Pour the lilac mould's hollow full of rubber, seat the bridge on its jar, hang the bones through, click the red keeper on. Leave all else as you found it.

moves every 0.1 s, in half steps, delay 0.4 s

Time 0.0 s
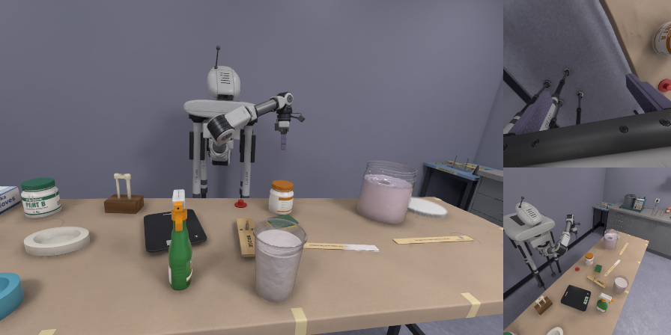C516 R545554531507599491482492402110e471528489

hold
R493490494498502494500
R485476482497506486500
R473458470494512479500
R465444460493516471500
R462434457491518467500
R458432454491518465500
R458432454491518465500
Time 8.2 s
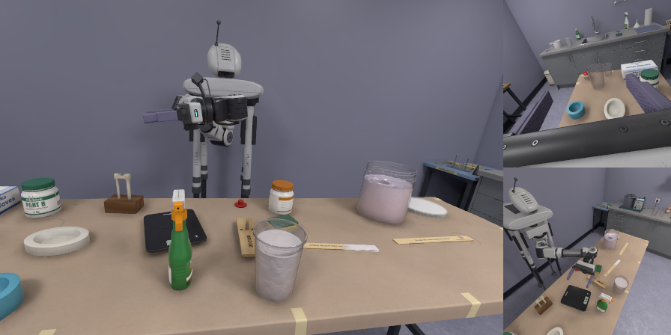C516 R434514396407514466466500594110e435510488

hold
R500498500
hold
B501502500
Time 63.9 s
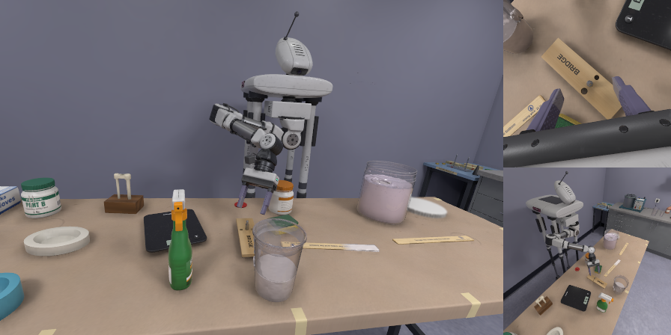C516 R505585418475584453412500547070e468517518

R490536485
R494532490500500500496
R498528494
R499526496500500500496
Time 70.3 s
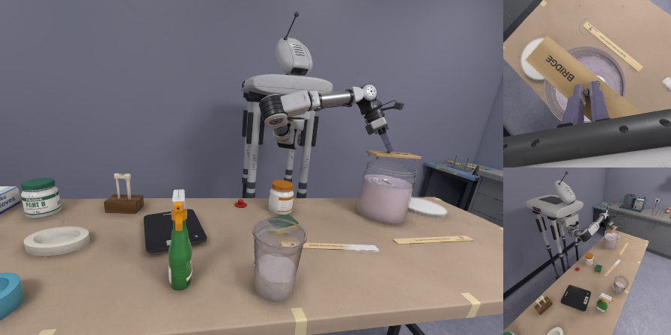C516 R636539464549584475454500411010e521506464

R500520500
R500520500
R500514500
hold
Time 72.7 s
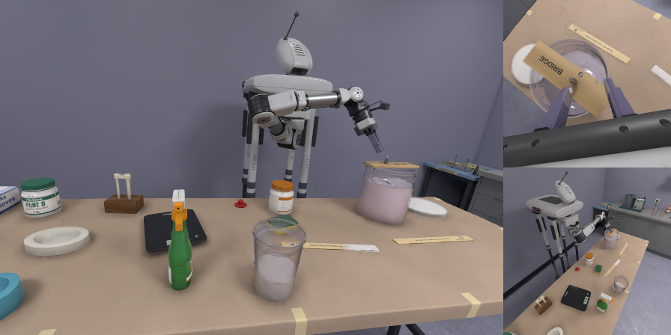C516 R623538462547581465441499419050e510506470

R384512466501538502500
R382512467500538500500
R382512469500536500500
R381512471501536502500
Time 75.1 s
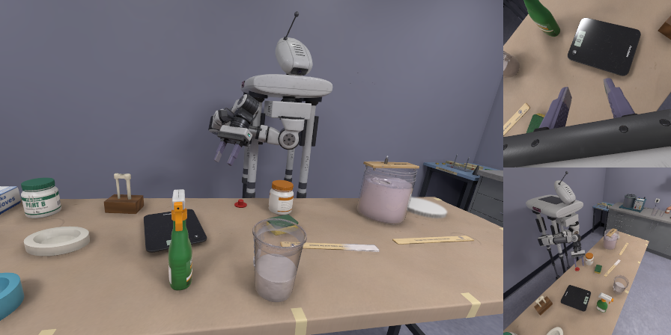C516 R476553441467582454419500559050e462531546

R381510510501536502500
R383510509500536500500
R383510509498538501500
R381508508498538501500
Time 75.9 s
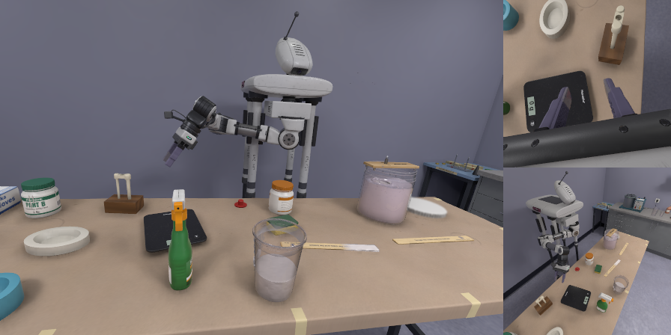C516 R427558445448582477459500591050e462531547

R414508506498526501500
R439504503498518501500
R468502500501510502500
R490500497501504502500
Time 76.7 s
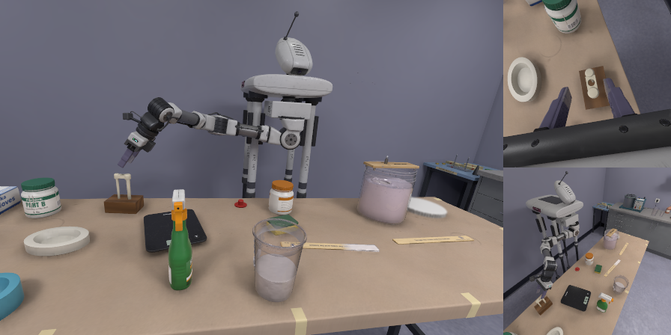C516 R392561448443582498496499600050e463530530

R501516502
R500530506
R499538509500502500500
R500534504
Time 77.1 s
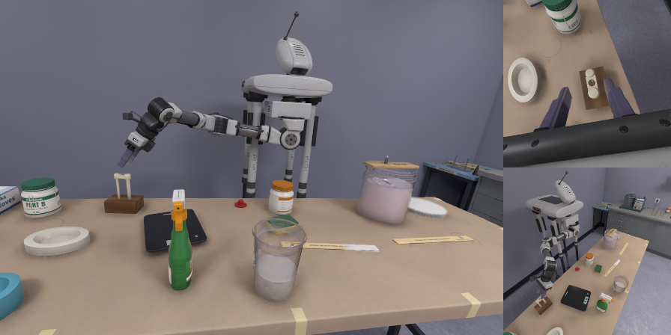C516 R392561448443582498496500600050e463530529

R499532503
R499526503
R499524503
R498522501
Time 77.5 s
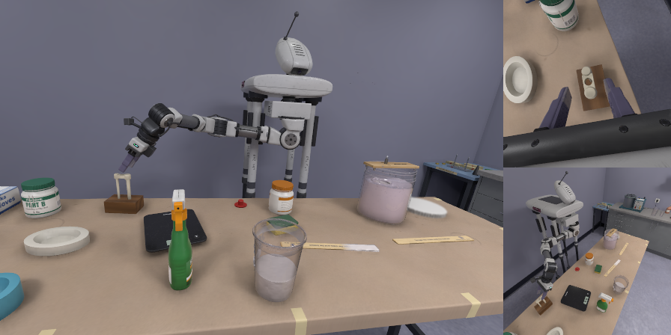C516 R392567449443582498496500600050e462532531

R497516499
hold
hold
hold
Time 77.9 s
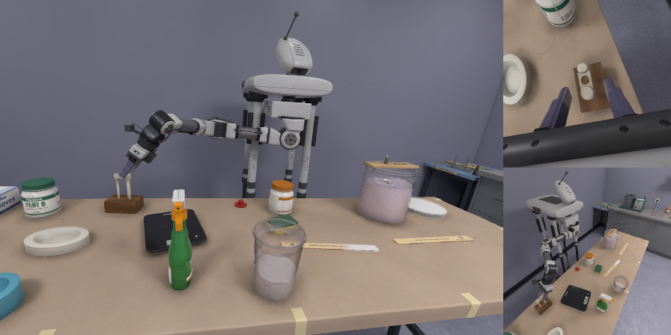C516 R392572449443582498497500600050e462535532

R500500500500500500460
R500500500500500500460
R500500500500500500460
hold
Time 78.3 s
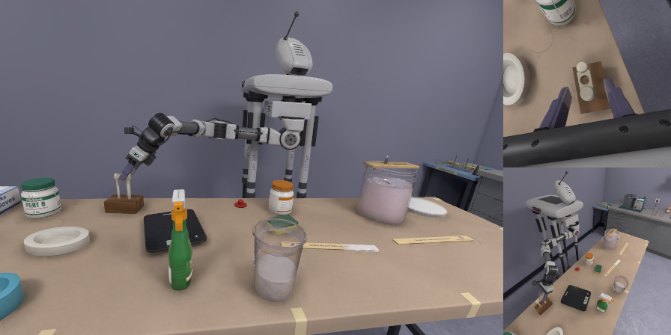C516 R392574449443582498497500600050e462536532

hold
R500500500500500500463
hold
hold
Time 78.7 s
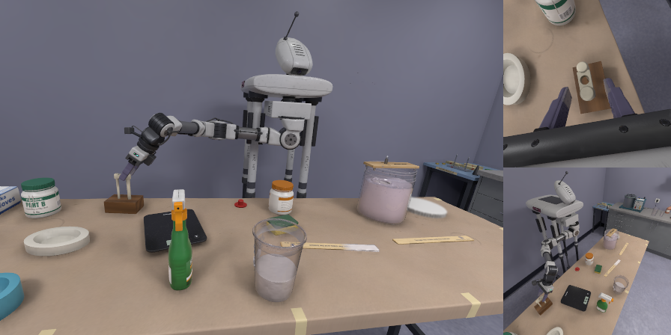C516 R392574449443582498497500600045e462536532

hold
hold
hold
hold
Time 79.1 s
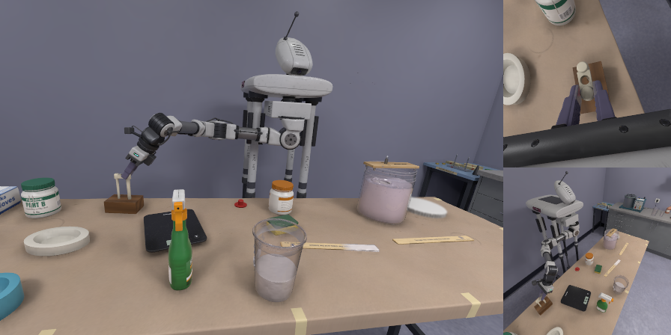C516 R392574449443582498497500600020e462536532

R500478500
R502452499
R504420500
R511404500500498500500
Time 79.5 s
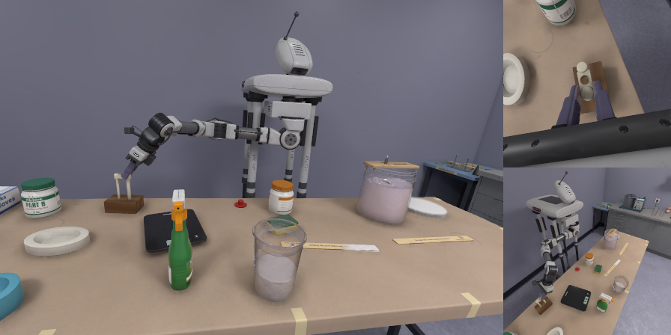C516 R392574449443582498497500600020e462536532

R532402494500490500500
R562414488500480500500
R590436484500472500500
R605456482500466500500
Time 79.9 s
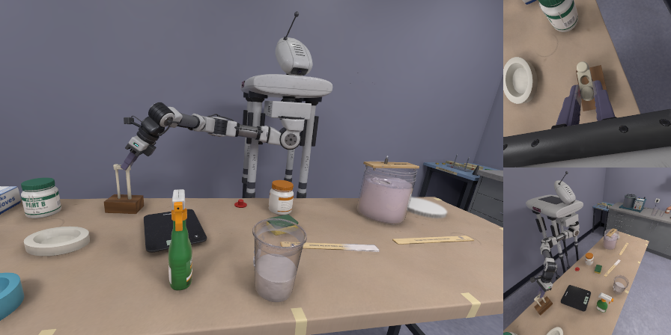C516 R392562449443582498497500600020e462532531

R612468480500464500500
R615470481500464500500e499500530
R617470480501464497500
R615470481501464497500
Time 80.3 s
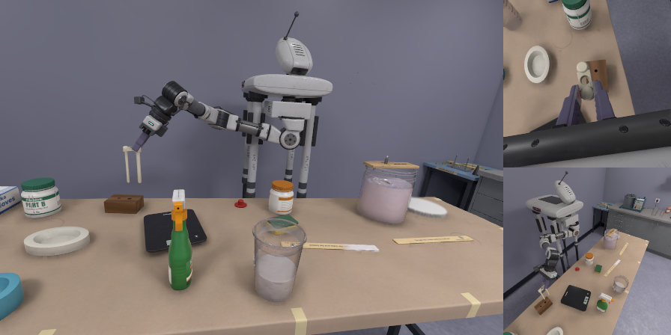C516 R406546447443582489482500598020e463523535

R616470478502462499500
R616470478500462500500
R617470480500464500500
R617470480499464498500
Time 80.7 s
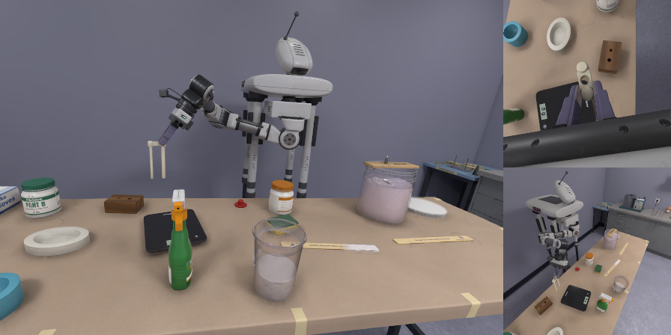C516 R429540443448582476457500590020e463522542

R619470479499462498500
R619468479500462500500
R617468482502464499500
R617468482502464499500
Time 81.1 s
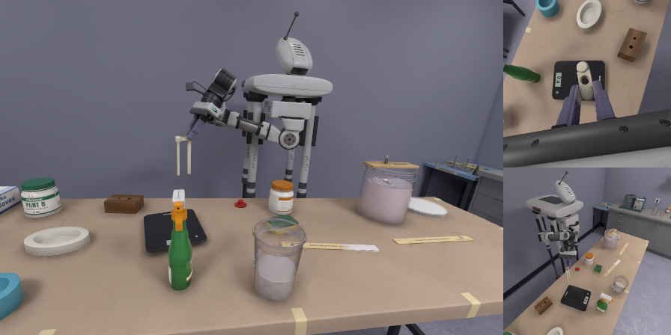C516 R453533439455582463436500577020e464520543

R617468482499464498500
R617468482499464498500
R617468482500464500500
R617468482500462500500
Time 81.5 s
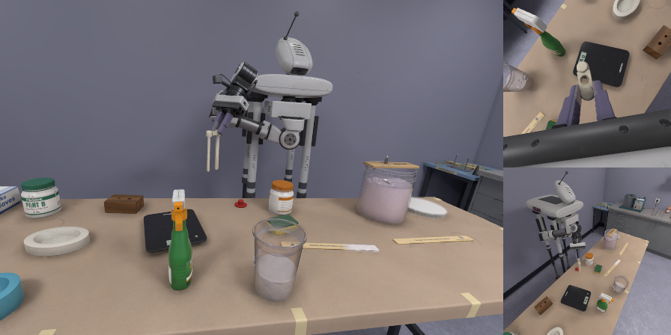C516 R477526435467582453418500558020e465517539

R618468484500462500500
R616468484500464500500e519484439
R618468484499464498500
R618468484499464498500
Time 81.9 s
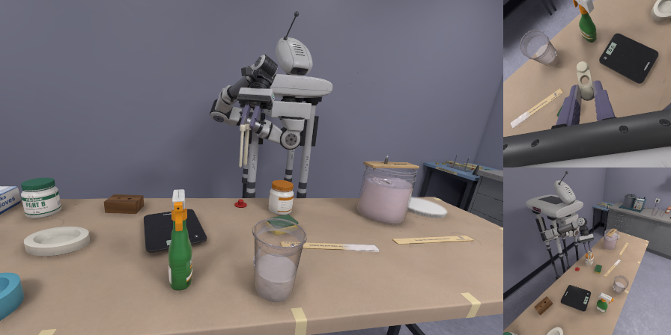C516 R501520432480582446406500535020e467513530

R614468485500464500500
R607470488500466500500
R588474489500474500500
R564482492499480498500
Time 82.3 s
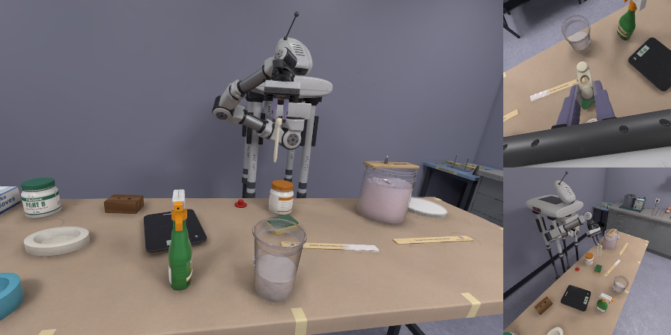C516 R525513428495582443400500510020e471509518

R533490496
hold
R500500500500500500500
hold
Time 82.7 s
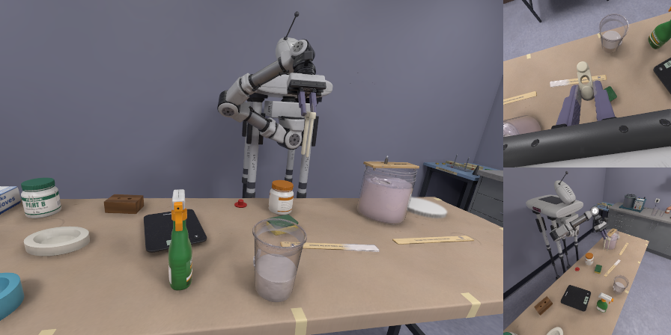C516 R545507426506582443401500488020e477504506

hold
R500500500 B499502500
B498506500
B496512500
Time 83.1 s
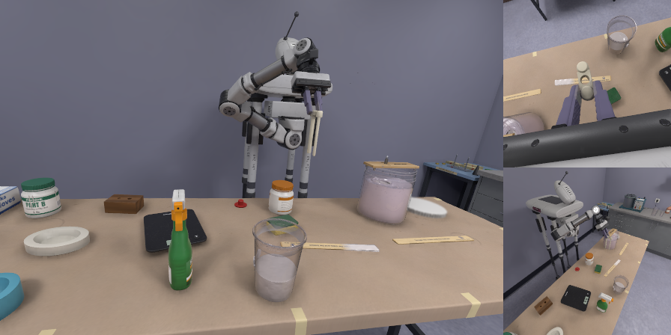C516 R548506426509582443401500485020e479503504

B495516500
B493521500
B492525500
B490529500
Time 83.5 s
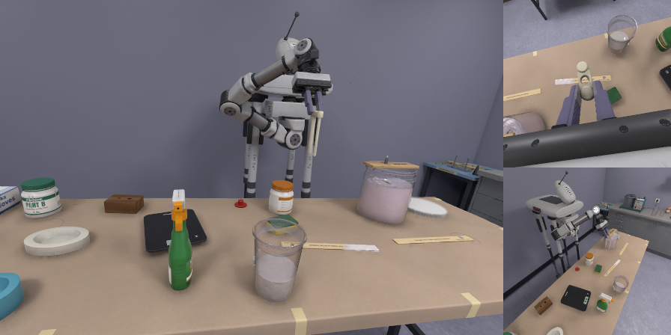C516 R549506426509582443401500485020e480503504

B489532500
B488535500
B487538500
B486541500
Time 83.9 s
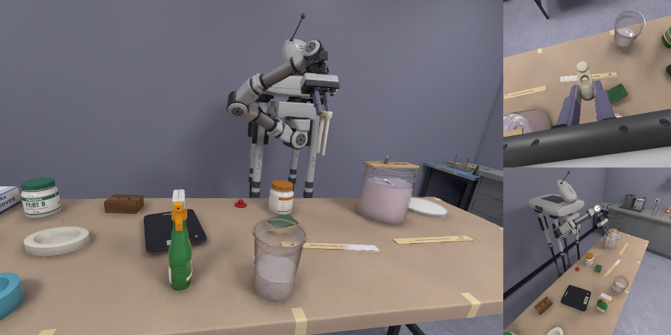C516 R557506430509582443401500485020e487503508

B485543500
B485545499
B485546499
B484546500
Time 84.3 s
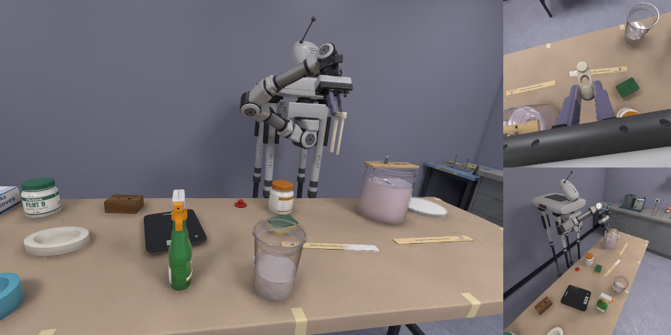C516 R571507437509582443401500485020e501503515

B484546500
B484546500
B485545500
B485544500
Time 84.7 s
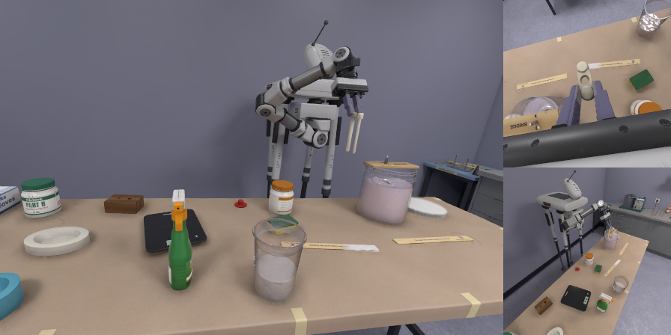C516 R589506446509582443401500485020e518503523

B486542500
B486540500
B487537500
B489534500
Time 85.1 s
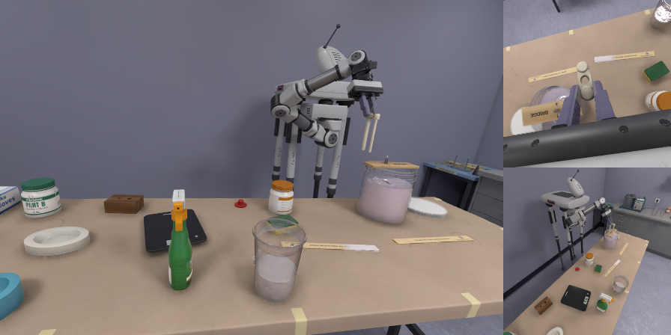C516 R607506455509582443401500485020e536503532

B490530500
B491526500
B492522500
B494518500
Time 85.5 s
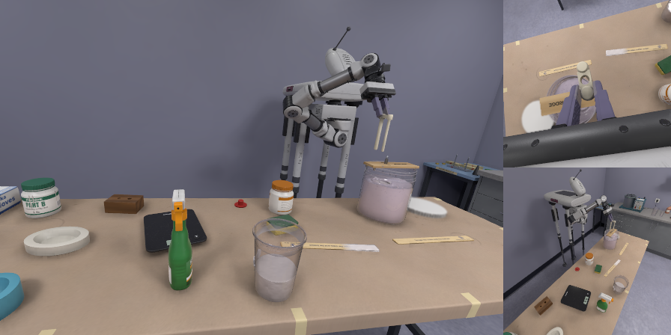C516 R622506462509582443401500485020e551503540

B495514500
B497509500
B499504500
hold
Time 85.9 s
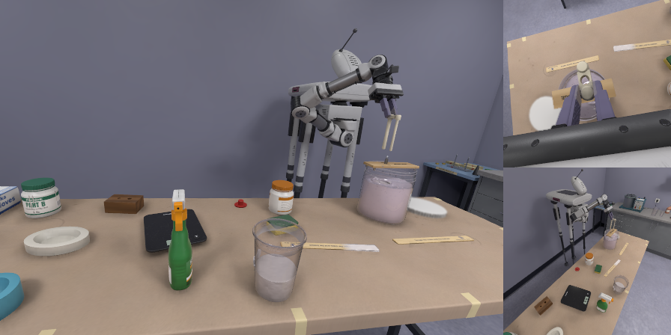C516 R632506467509582443401500485020e562503545

hold
hold
hold
hold
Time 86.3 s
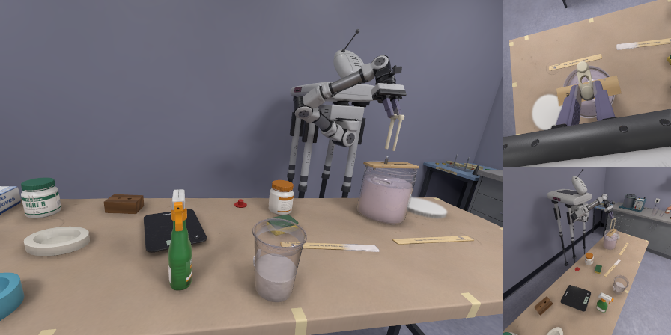C516 R635506469509582443401500485020e566503547

hold
R497518499500498500500
R495536498
R495550498500498500500
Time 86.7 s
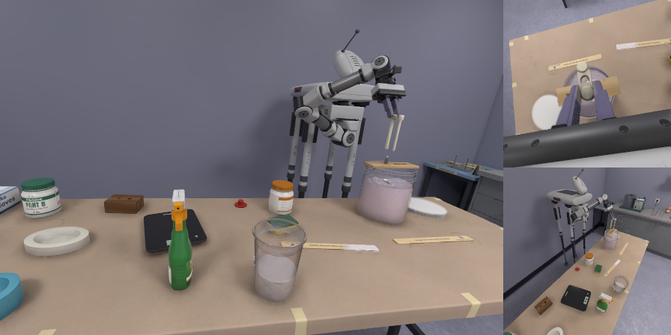C516 R635506468509582443401500485020e566503547

R497548499
R500532500
hold
hold
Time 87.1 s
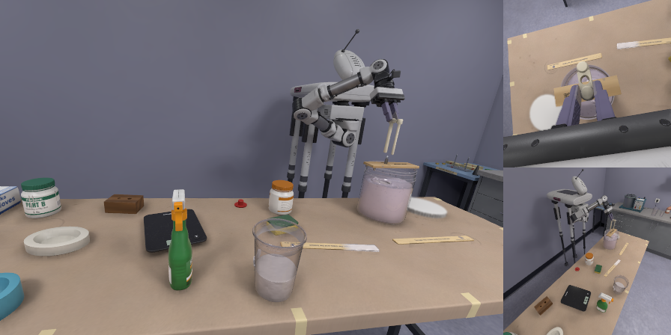C516 R634511468509582443401500484020e565505547

hold
hold
R498506501
R499514503500502500500
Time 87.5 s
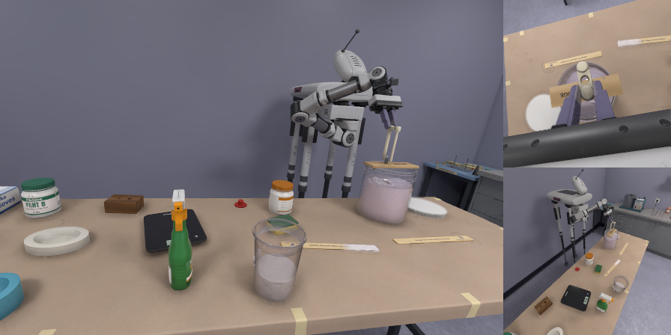C516 R634517468509582443401500484020e563509548

R499520503
R500518500
R499516498
R500516500
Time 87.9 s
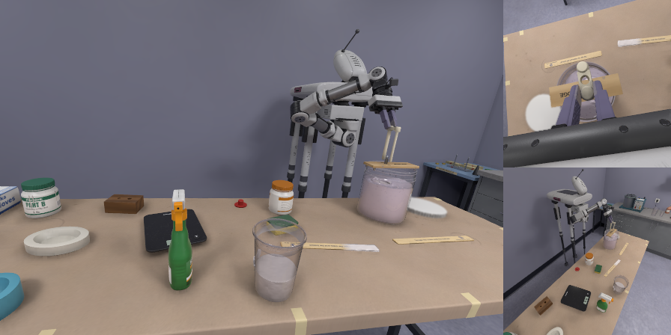C516 R634517468509582443401500484020e563509548

hold
hold
hold
R500520500
